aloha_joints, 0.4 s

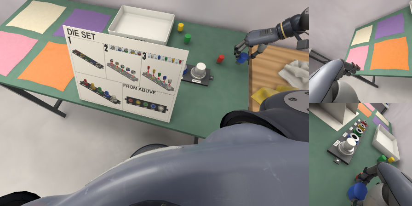R joints 51 97 -74 85 137 -57 -84, 386 -547 95, 0 0 -100, 62 79 0, 30, tips 15 24 124, 24 69 125, 6 69 125, -10 41 57, -22 41 51. L joints 32 79 3 113 79 -93 22, 455 435 333, 0 0 -100, -100 0 0, 96, tips 15 12 123, 21 -106 124, 4 -106 125, -13 -107 122, -28 -104 102. Torso joints 737. Base. Head -20 66. Camera 106 -21 575, 38 -14 -91, -34 -94 0
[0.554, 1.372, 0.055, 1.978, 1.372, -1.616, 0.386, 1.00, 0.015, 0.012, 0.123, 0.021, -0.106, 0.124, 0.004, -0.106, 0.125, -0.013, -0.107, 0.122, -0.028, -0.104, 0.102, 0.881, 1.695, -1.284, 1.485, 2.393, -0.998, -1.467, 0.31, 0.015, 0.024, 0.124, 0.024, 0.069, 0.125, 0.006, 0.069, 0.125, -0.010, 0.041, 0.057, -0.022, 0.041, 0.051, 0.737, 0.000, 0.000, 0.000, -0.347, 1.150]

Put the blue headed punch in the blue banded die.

[0.551, 1.372, 0.058, 1.978, 1.372, -1.615, 0.385, 1.00, 0.015, 0.012, 0.123, 0.021, -0.106, 0.124, 0.004, -0.106, 0.125, -0.013, -0.107, 0.122, -0.028, -0.104, 0.102, 0.909, 1.670, -1.174, 1.590, 2.266, -1.034, -1.283, 0.16, 0.017, 0.046, 0.117, 0.022, 0.057, 0.122, 0.006, 0.058, 0.121, -0.010, 0.042, 0.056, -0.021, 0.041, 0.051, 0.737, 0.000, 0.000, 0.000, -0.347, 1.149]
